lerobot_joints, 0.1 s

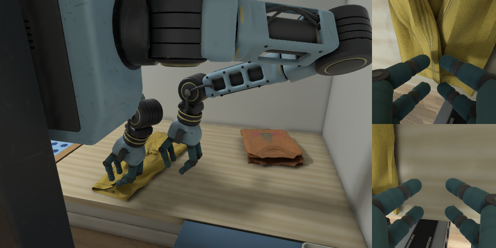R joints 84 67 -120 140 -118 56 -5, 283 -155 86, 2 24 -97, -11 -96 -24, 25, tips 18 -21 131, 19 21 131, -19 21 131, -19 -21 131. L joints 75 -8 -117 101 -102 94 19, 237 2 48, 4 43 -90, -9 -89 -44, 9, tips 18 13 130, 19 -12 130, -19 -12 130, -19 12 130. Torso joints 755. Base. Camera -328 -364 465, 89 27 -38, 28 -96 -2
{"right_j1.pos": 84.1, "right_j2.pos": 67.0, "right_j3.pos": -119.7, "right_j4.pos": 140.2, "right_j5.pos": -118.4, "right_j6.pos": 56.3, "right_j7.pos": -5.2, "right_grip.pos": 23, "right_thumb_x.pos": 18.4, "right_thumb_y.pos": -21.0, "right_thumb_z.pos": 130.9, "right_index_x.pos": 18.6, "right_index_y.pos": 20.5, "right_index_z.pos": 131.1, "right_middle_x.pos": -18.6, "right_middle_y.pos": 21.1, "right_middle_z.pos": 130.8, "right_ring_x.pos": -18.6, "right_ring_y.pos": -20.6, "right_ring_z.pos": 130.8, "left_j1.pos": 75.2, "left_j2.pos": -8.2, "left_j3.pos": -117.0, "left_j4.pos": 100.7, "left_j5.pos": -101.6, "left_j6.pos": 93.7, "left_j7.pos": 19.0, "left_grip.pos": 8, "left_thumb_x.pos": 18.3, "left_thumb_y.pos": 13.4, "left_thumb_z.pos": 130.4, "left_index_x.pos": 18.6, "left_index_y.pos": -12.1, "left_index_z.pos": 130.2, "left_middle_x.pos": -18.6, "left_middle_y.pos": -11.9, "left_middle_z.pos": 130.2, "left_ring_x.pos": -18.6, "left_ring_y.pos": 11.7, "left_ring_z.pos": 130.4, "t1.pos": 755.4, "forward.pos": 0.0, "left.pos": 0.0, "turn_left.pos": 0.0}

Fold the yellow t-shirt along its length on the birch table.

{"right_j1.pos": 84.1, "right_j2.pos": 67.0, "right_j3.pos": -119.6, "right_j4.pos": 140.2, "right_j5.pos": -118.4, "right_j6.pos": 56.3, "right_j7.pos": -5.2, "right_grip.pos": 23, "right_thumb_x.pos": 18.4, "right_thumb_y.pos": -21.0, "right_thumb_z.pos": 131.4, "right_index_x.pos": 18.6, "right_index_y.pos": 20.9, "right_index_z.pos": 131.2, "right_middle_x.pos": -18.6, "right_middle_y.pos": 21.5, "right_middle_z.pos": 130.9, "right_ring_x.pos": -18.6, "right_ring_y.pos": -21.5, "right_ring_z.pos": 131.0, "left_j1.pos": 77.4, "left_j2.pos": -3.2, "left_j3.pos": -114.5, "left_j4.pos": 107.4, "left_j5.pos": -103.4, "left_j6.pos": 90.3, "left_j7.pos": 19.8, "left_grip.pos": 12, "left_thumb_x.pos": 18.3, "left_thumb_y.pos": 16.4, "left_thumb_z.pos": 131.0, "left_index_x.pos": 18.6, "left_index_y.pos": -16.0, "left_index_z.pos": 130.9, "left_middle_x.pos": -18.6, "left_middle_y.pos": -15.8, "left_middle_z.pos": 130.8, "left_ring_x.pos": -18.6, "left_ring_y.pos": 15.7, "left_ring_z.pos": 130.9, "t1.pos": 755.4, "forward.pos": 0.1, "left.pos": 0.0, "turn_left.pos": 0.0}
